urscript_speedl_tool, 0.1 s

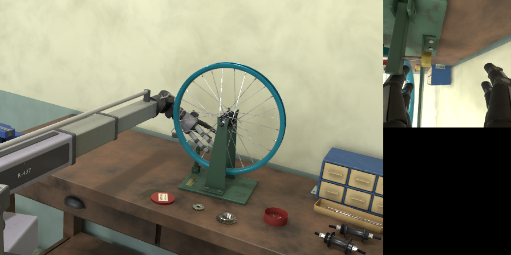R 144 700 1880, 83 56 -9, 10 0 99, 126, tips 18 -74 147, 18 74 147, -18 74 147, -18 -74 147. Camera 831, 3 33 94, 100 -10 0

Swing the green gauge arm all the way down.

speedl(in_tool([0.026, 0.016, -0.047, 0.00, 0.00, 0.00]), a=5)
rq_move(0)
set_thumb([0.000, 0.000, 0.000])
set_index([0.000, 0.000, 0.000])
set_middle([0.000, 0.000, 0.000])
set_ring([0.000, 0.000, 0.000])
